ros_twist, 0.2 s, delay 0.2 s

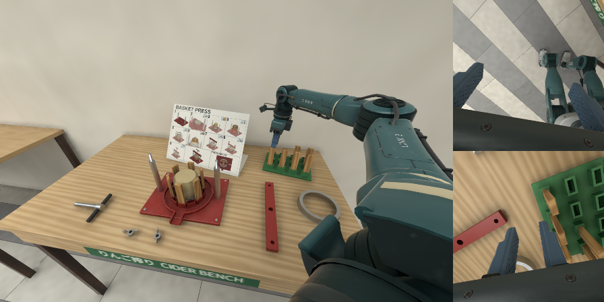R 479 -572 180, 4 3 -100, 45 -89 -1, 28. L 363 326 392, -1 -1 -100, -15 -99 1, 110. Base. Head -35 34. Camera 102 -51 549, 68 -48 -56, -58 -82 0

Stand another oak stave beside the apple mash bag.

right_twist: {linear: {x: -0.022, y: -0.074, z: -0.066}, angular: {x: -0.02, y: 0.03, z: 0.11}}
right_gripper: {position: 0.028}
left_twist: {linear: {x: 0.000, y: 0.000, z: 0.000}, angular: {x: 0.00, y: 0.00, z: 0.00}}
left_gripper: {position: 0.110}
cmd_vel: {linear: {x: 0.000, y: 0.000}, angular: {z: 0.00}}
head: {pan: 0.00, tilt: 0.00}
